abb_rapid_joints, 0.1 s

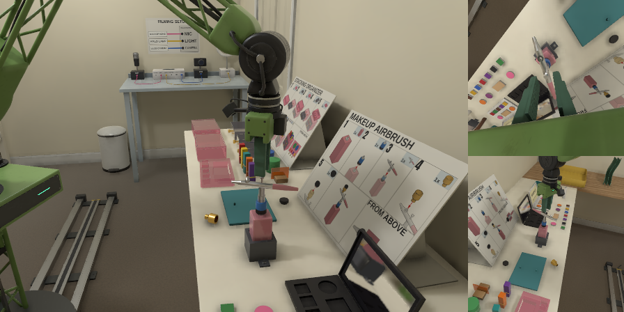R joints -1 36 90 0 54 4, 902 9 204, 0 0 -100, 5 100 0, 26. Torso joints 566. Base. Camera 1017 -664 515, -24 90 -37, 97 25 0
MoveAbsJ [-0.6,35.9,89.9,0.1,54.2,3.6], vmax, fine, tool0;
g_MoveTo 26.1;
Set_torso [566.1];
Set_base [0.0,0.0,0.0];

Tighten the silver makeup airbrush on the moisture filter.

MoveAbsJ [-0.6,36.2,90.1,0.0,53.9,3.6], vmax, fine, tool0;
Set_base [0.1,-0.2,0.0];
